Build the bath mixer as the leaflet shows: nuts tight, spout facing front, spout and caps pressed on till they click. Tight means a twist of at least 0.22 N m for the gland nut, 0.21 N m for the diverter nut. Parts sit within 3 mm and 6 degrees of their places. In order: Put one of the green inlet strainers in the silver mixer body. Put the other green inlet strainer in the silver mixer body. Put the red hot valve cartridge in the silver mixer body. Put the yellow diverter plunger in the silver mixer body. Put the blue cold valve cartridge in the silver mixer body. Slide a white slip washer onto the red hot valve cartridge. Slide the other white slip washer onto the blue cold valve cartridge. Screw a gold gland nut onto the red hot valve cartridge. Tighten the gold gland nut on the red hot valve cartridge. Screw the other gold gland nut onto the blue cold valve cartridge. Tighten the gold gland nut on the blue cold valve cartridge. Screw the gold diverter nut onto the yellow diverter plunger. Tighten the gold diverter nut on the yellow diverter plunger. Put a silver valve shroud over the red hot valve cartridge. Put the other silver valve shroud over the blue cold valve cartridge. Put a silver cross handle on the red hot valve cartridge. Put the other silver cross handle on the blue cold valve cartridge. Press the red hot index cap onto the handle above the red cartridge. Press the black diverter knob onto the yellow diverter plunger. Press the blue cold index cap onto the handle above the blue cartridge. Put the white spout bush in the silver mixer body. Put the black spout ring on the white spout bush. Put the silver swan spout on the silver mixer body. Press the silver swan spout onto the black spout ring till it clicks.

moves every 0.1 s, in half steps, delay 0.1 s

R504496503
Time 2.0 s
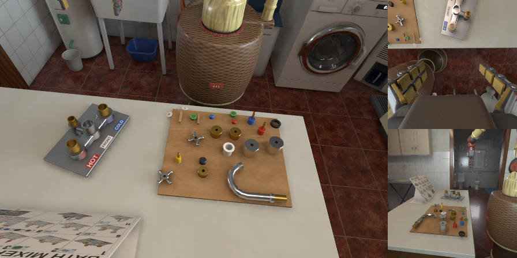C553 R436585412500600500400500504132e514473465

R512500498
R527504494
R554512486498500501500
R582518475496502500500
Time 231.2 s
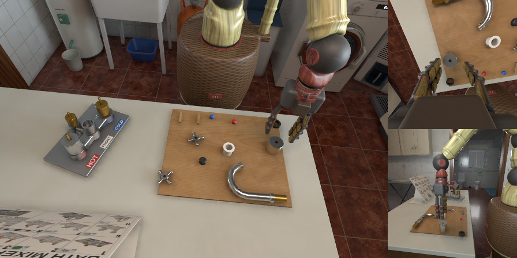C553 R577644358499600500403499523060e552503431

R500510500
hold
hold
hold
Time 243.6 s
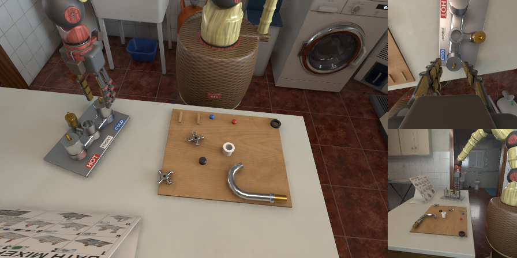C553 R435636380500600501403500523057e495505439

R567498436500492500500
R581518423500488500500
R588530420499486498500
R589530421499488498500
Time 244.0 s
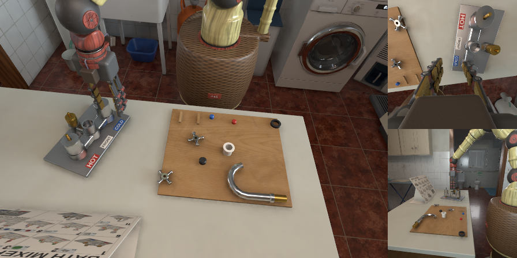C553 R449634366500600501402500518052e501505434

R589530421499490498500
R591530420497488499500
R588530420497488499500
R585530421497490499500
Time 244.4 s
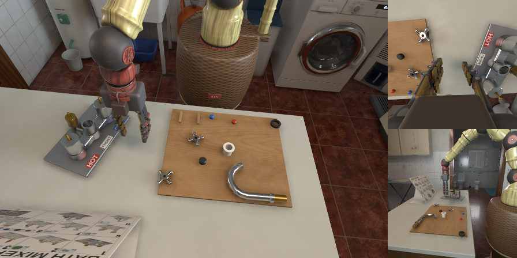C553 R468641349500600502400500509052e506509423

R578526430499492498500
R567524440499492498500
R549526457497494499500
R531530474497496499500
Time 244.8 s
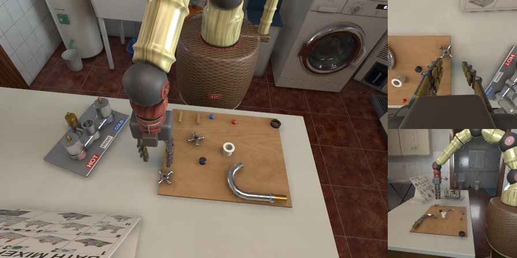C553 R485648333500600502400500502052e512516412

R515526490
R504520498
hold
hold
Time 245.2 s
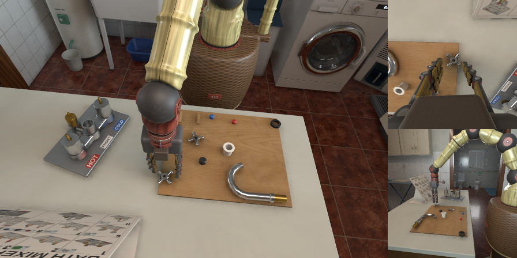C553 R490654329500600501400500500052e513520407

R501496502
hold
hold
hold
hold
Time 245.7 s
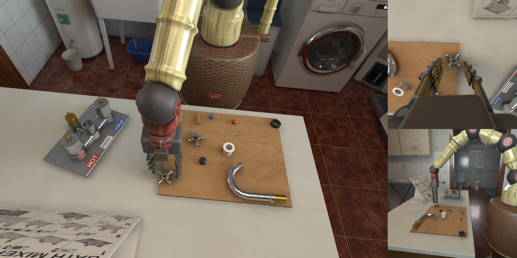C553 R490654329500600501400500500052e513520407

R499496503
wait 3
R500510500
R502524499499502498500
R502534499
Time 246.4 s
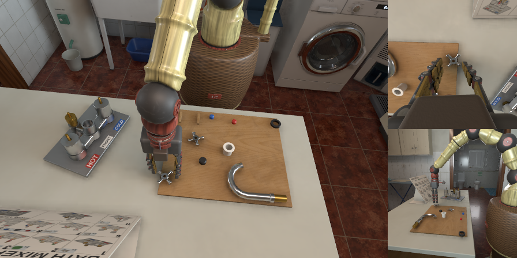C553 R489655329500600501400500500052e513520407

R500536500
R499530503
R499520503
R502508504
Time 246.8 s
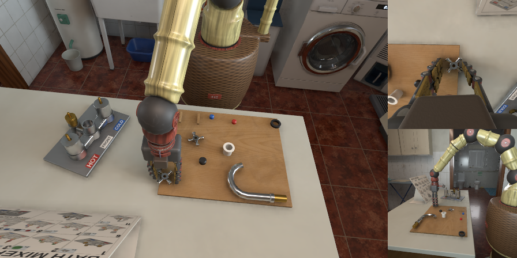C553 R489663328501600501400501501052e511525404

hold
hold
R501496502500500500473
hold
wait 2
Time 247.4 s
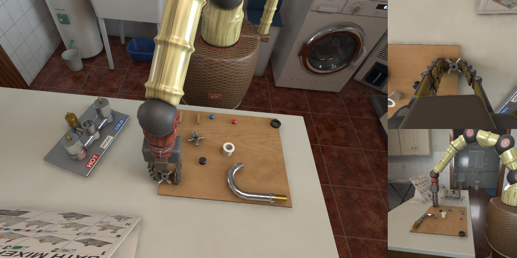C553 R489665329501600501400501501052e511525403

hold
hold
hold
hold
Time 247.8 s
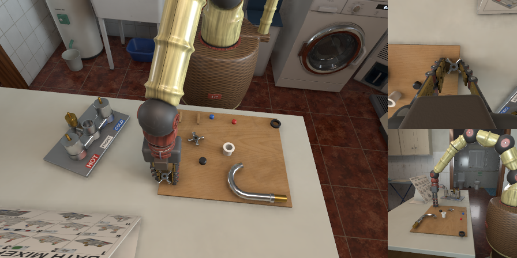C553 R489665329501600501400501501038e511525403

hold
hold
hold
hold
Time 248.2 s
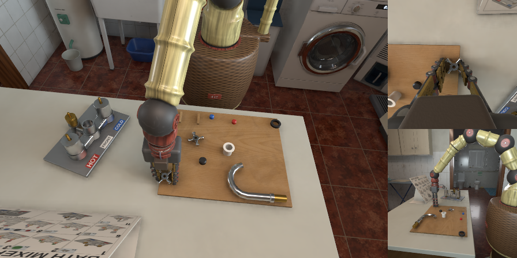C553 R489665329501600501400501501037e511525403

R499484503
R495468503
R479450507
R459440513500498500500
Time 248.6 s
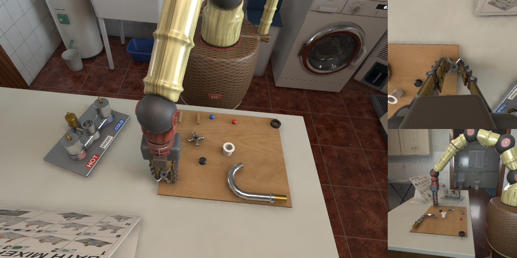C553 R489661329501600501400501501037e511524404

R433440519500488500500
R412446523500480500500
R400448525500478500500
R395446526501478502500
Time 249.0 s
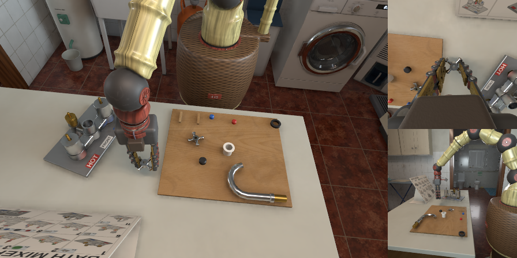C553 R473649333502600500400502491037e506519410

R396444527501480502500
R396442527501480502500
R396444530501480502500
R396444527501482502500
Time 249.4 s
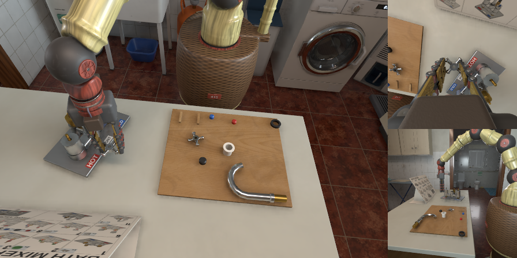C553 R449637338502600501403502475037e497517415

R404450525500482500500
R415454524500484500500
R429462521501484502500
R445472516499486503500
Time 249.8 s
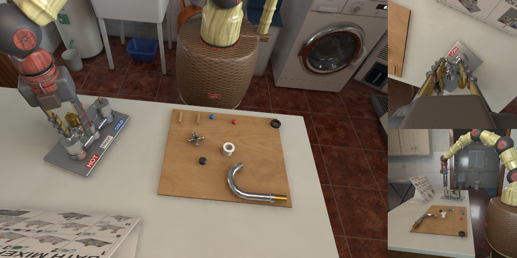C553 R429628343502600501407503463037e488518419

R463494511499492503500
R477514508
R491520505
R499518503
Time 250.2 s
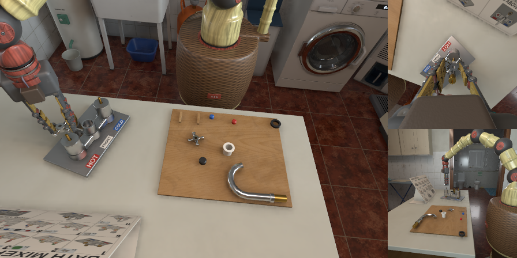C553 R421628345501600501409502458037e483520419

R502508504500500500500
hold
hold
hold
hold
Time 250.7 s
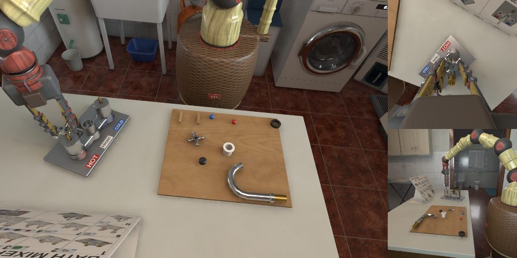C553 R420630345501600501409502458037e483521419

hold
R504496503
R505494502
hold
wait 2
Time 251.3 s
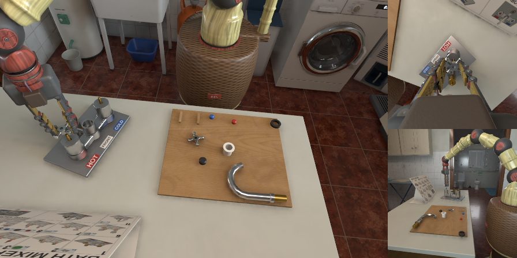C553 R421630345501600501409502458037e483521419

R501498502
R504502503500502500500
R504504503
R504506503498502501500
R504506503498502501500
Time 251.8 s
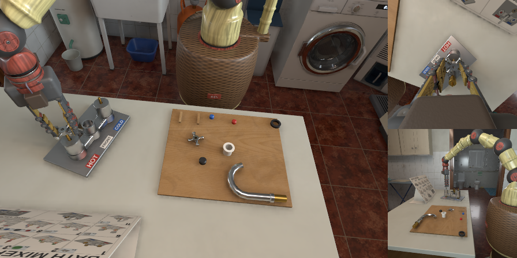C553 R421631345502600501409502459037e483521418

R504506503
R503506501
R502508504
R502506504
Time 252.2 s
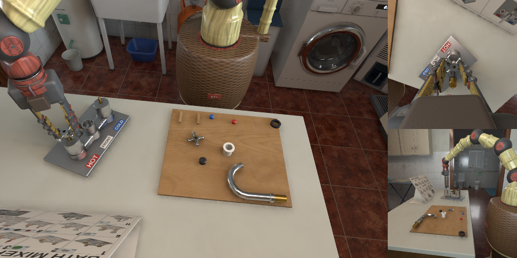C553 R421634345501600501408502460037e483522418

R504506503
R503506501
R503506501
R501506502
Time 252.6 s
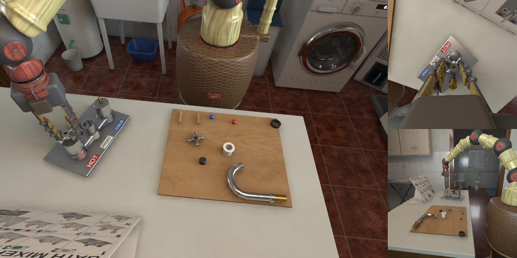C553 R421636345501600501408502460037e482523418

R502506504
R502508504
R504506503
R504506503
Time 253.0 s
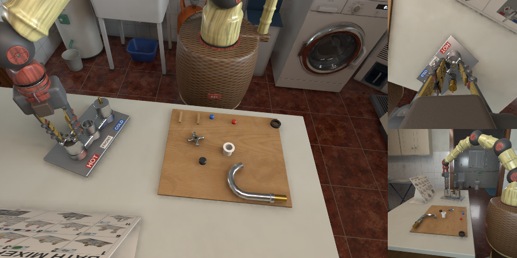C553 R421638345501600501408502460037e482523417

R504506503
R502506504
hold
hold
R501496502
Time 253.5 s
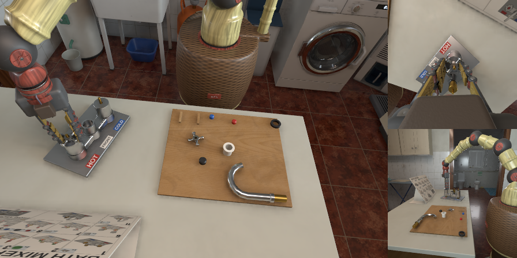C553 R421640345501600501408501460037e481524417

hold
hold
R504496503
R504496503500500500513
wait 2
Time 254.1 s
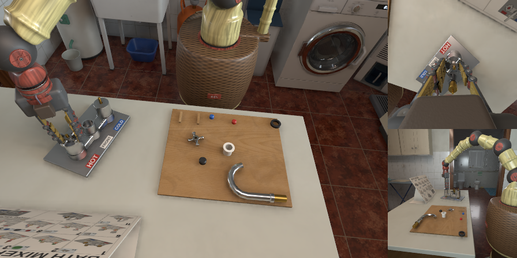C553 R421640345501600501408502460037e481524417

hold
hold
hold
hold
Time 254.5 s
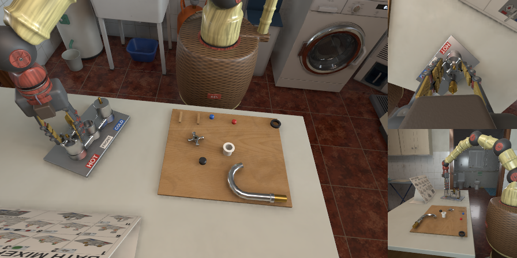C553 R421640345501600501408502460050e481524417

hold
R504484503
R506468503
R521452505
R537448509501502502503
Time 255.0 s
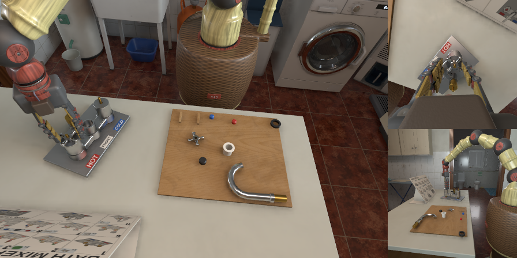C553 R422636346501600501408502460050e482523418

R557464512501516502500
R572488515500530500500
R588508520500534500500
R603516521500534500500
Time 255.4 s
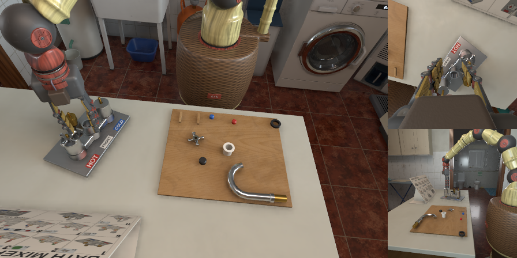C553 R435631348500600501404501474053e490515422

R616520525502534499500
R624522526502536499500
R626524526499538498500
R625524527499538498500
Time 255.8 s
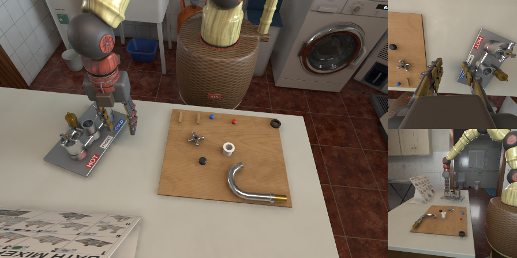C553 R460637353500600501400500500053e502508426

R625522527501538497500
R625522527502538499500
R624522526500538500500
R621522525499536498500
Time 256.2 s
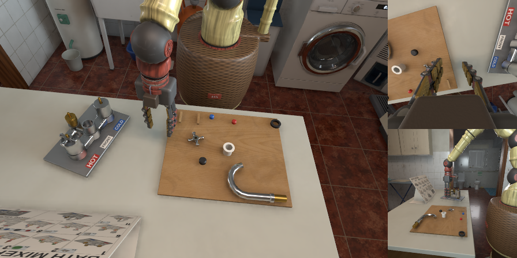C553 R487642359500600501404500529053e514504431

R608520523499534498500
R593518520501528497500
R568522515501520497500
R542526511499514498500
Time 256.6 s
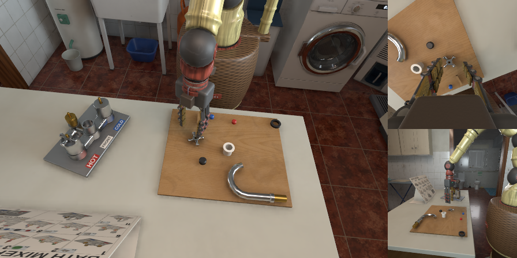C553 R508647364500600501413499549053e524502433

R519526506
R505518502
R500508500
hold
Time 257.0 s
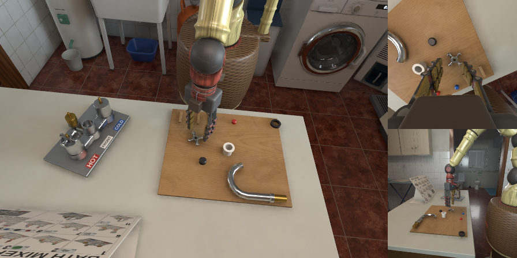C553 R514653365500600501416500554053e526504431

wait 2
R499498503
hold
R495500503
hold
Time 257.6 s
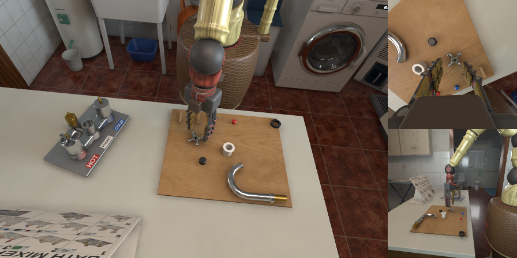C553 R514653365500600500416500554053e526504431

hold
hold
R499512503500496500500
R496528502500492500500
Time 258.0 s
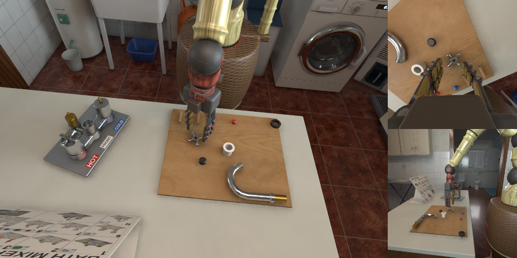C553 R513653365500600500416500554053e526504431

R496540502
R496538502500496500500
R499532503
R499522503
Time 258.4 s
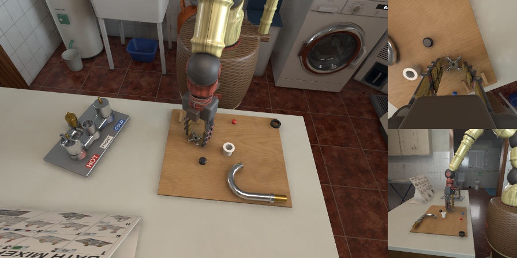C553 R513662365501600501413500550053e524508425

R499510503
hold
hold
R501496502499500498473
hold
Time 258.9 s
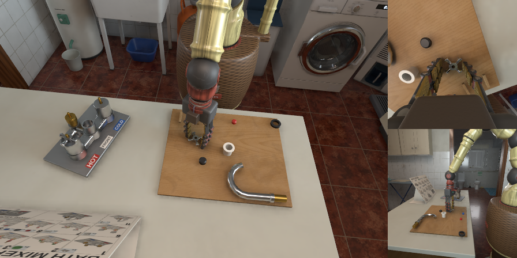C553 R512665365500600501413500550053e524510423

hold
hold
hold
hold
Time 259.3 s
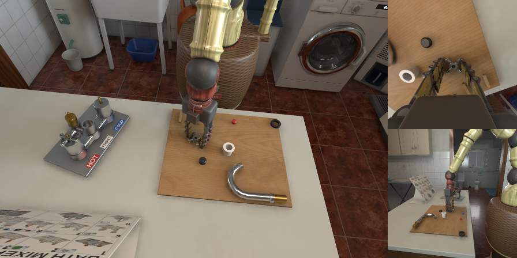C553 R513665365501600501413501550043e524510423

hold
hold
hold
hold
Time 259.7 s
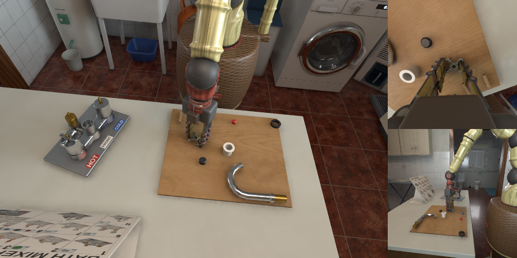C553 R513665365501600501413501550037e524510423

hold
hold
R496484502
R492468502
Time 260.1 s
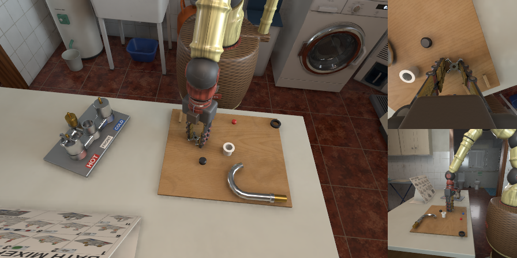C553 R513664365501600501413501550037e524510423

R476452506500498500500
R457446512500494500500
R436450517500480500500
R422458520501466502500
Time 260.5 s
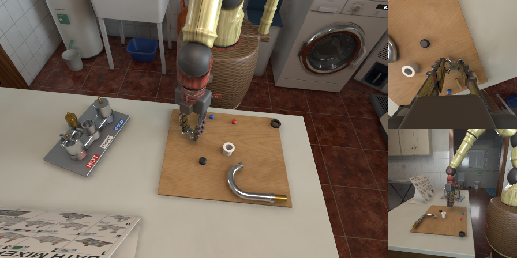C553 R506655366501600500411501546037e522505429

R403460523501460502500
R389456527501458502500
R381450529501458502500
R381450529501458502500
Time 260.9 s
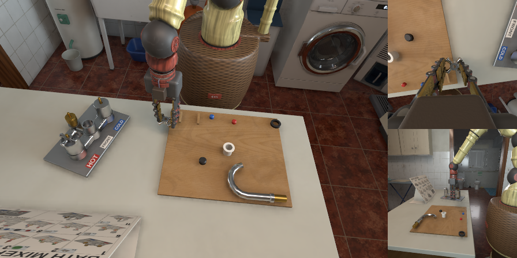C553 R484646371502600500402501518037e516502436

R381450529501458502500
R381452529501458502500
R385452527501460502500
R389454527501462502500
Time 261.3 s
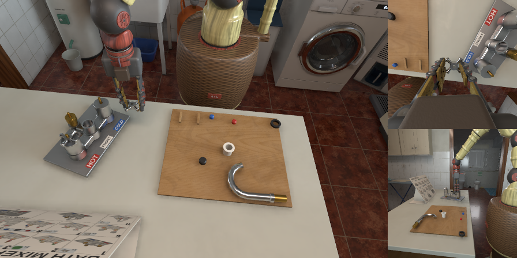C553 R459636377502600501401502487037e507501441

R403458523501466502500
R420466521501470502500
R442476516502478504500
R463488511501484502500
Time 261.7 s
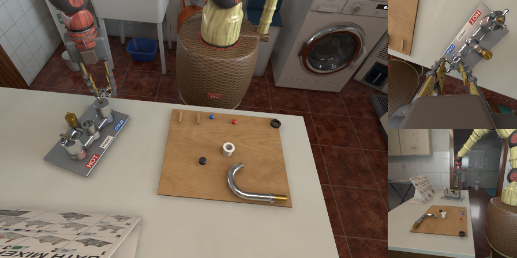C553 R438628381502600501407502464037e499501443

R482500505
R495510503
R499508503
R501500502
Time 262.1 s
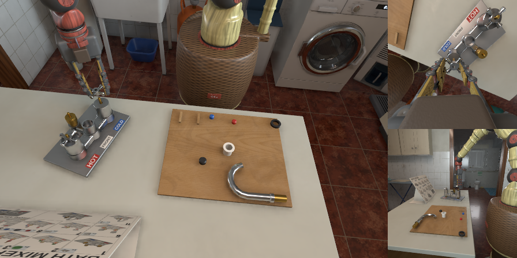C553 R435629382501600502409502459037e497502442

hold
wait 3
R504496503
R505494502
hold
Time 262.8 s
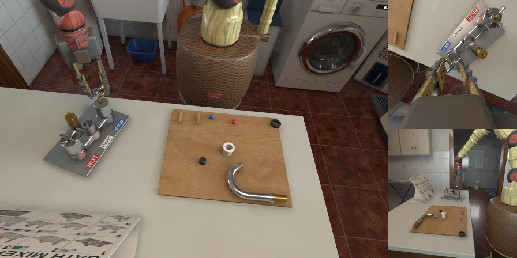C553 R435629382501600502409502459037e496503442

hold
hold
hold
R502502504
R502506504498500501500
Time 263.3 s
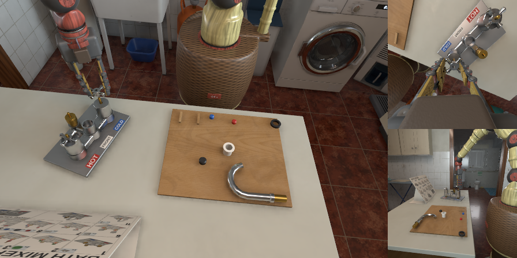C553 R435629382501600502409502459037e497502442

R502508504
R501506502
R501508502499502503500
R501508502
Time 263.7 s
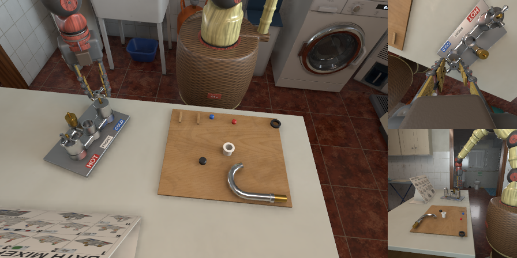C553 R435632382501600501409501459037e496503442

R504506503
R504506503
R502506504
R501506502
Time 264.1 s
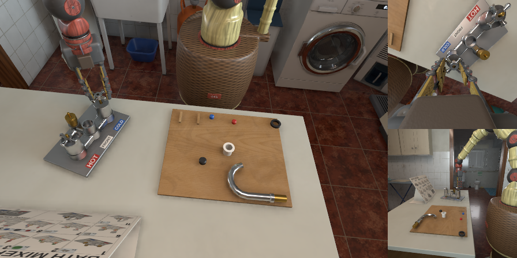C553 R435634382500600501408500460037e496504441

R501506502
R504508503
R504508503
R504506503
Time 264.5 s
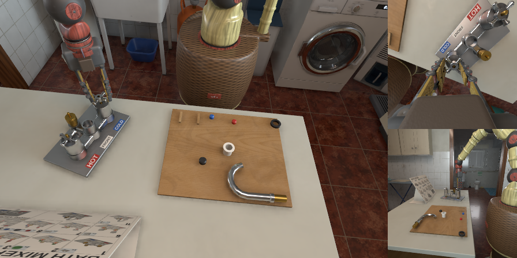C553 R435636382500600501408500460037e495505440

R501506502
R501508502
R502508504
R504506503
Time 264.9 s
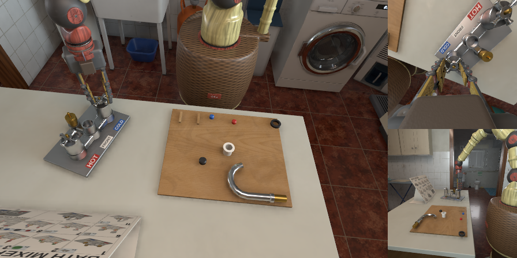C553 R435639382500600501408500460037e494505440

R504506503
R501504502
R501502502
hold
